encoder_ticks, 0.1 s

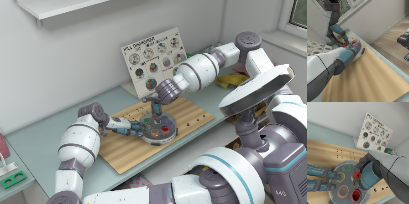R joints 141 32 -103 122 66 -98 121, 675 -47 106, 0 2 -100, 84 -54 -1, 22, tips 22 36 153, 34 79 154, 9 78 155. L joints 106 54 -68 105 110 -71 -51, 683 155 52, 1 -5 -100, 10 99 -5, 35, tips 72 -128 92, 37 -177 119, 6 -190 126. Torso joints 276. Base. Camera -297 808 1147, 61 -52 -59, -65 -76 0
3656,2417,877,3436,2804,938,3427,22,22,36,153,34,79,154,9,78,155,3256,2664,1275,3239,3297,1241,1465,35,72,-128,92,37,-177,119,6,-190,126,276,0,0,2048

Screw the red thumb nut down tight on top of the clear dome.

3712,2323,808,3349,2976,867,3699,7,23,42,152,33,75,153,9,74,153,3267,2656,1260,3240,3271,1223,1484,21,72,-128,92,38,-177,120,6,-176,139,276,0,0,2048
